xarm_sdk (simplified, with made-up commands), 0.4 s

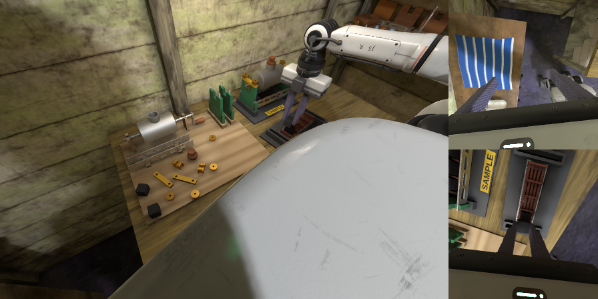R 303 -575 104, 0 1 -100, -100 2 0, 28. L 466 398 295, 0 0 -100, 0 -100 0, 128. Base. Head -46 50. Camera 123 -55 529, 45 -46 -77, -72 -70 0
right.set_servo_cartesian([303.4, -574.7, 104.2, -179.9, 0.8, -91.3])
right.set_gripper_position(185)
left.set_servo_cartesian([465.5, 397.6, 294.9, 180.0, -0.1, 0.0])
left.set_gripper_position(850)
base.move(0.0, 0.0, 0.0)
head.move(-46.0, 50.1)

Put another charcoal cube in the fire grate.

right.set_servo_cartesian([294.3, -623.9, 83.0, -180.1, 0.0, -94.5])
right.set_gripper_position(159)
left.set_servo_cartesian([465.7, 397.6, 294.7, 180.0, 0.0, 0.0])
base.move(-0.3, 0.0, 0.0)
